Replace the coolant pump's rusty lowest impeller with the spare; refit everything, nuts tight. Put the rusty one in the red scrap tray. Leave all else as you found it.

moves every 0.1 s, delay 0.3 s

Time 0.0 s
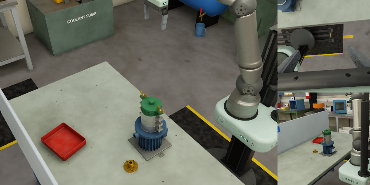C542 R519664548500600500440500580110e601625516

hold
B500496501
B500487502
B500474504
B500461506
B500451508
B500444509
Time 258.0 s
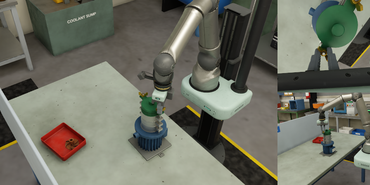C542 R524714458500600500536500593015e569627531

hold
hold
hold
R500500500500499500518
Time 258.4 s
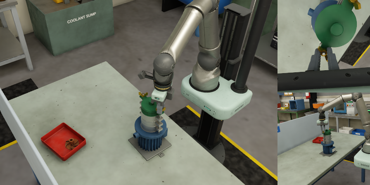C542 R524714458500600500538500592014e570627531

hold
hold
hold
hold
R500495500
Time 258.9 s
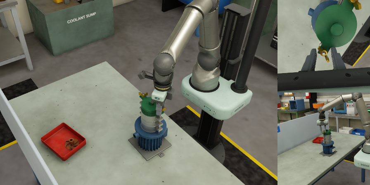C542 R524714458500600500537500593032e570627531

R500488500500500500540
R501479501500500500540
R501471501500500500540
R506465507500500500540
R511463513500500500534
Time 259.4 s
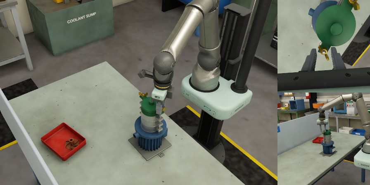C542 R524711458500600500537500593034e570627531

R515467518
R516474520
R515481519
R513487517
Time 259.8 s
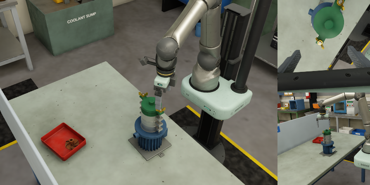C542 R526697461500600500537500593108e575624537

R510492512
R507495508
R504497504
hold
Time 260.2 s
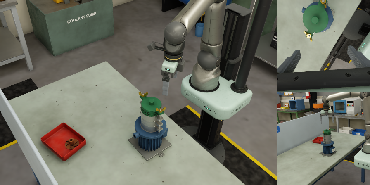C542 R533687470500600500537500593108e583622546

hold
hold
hold
hold
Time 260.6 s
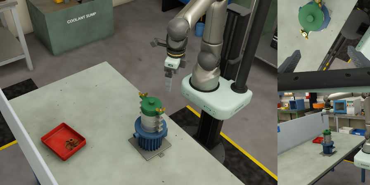C542 R535686472500600500537500593108e584622547

hold
hold
hold
hold
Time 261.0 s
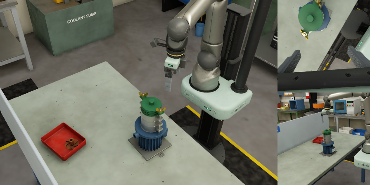C542 R535686472500600500537500593108e584622547

hold
hold
hold
hold
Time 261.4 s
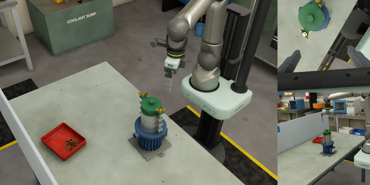C542 R535686472500600500537500593108e584622547

done
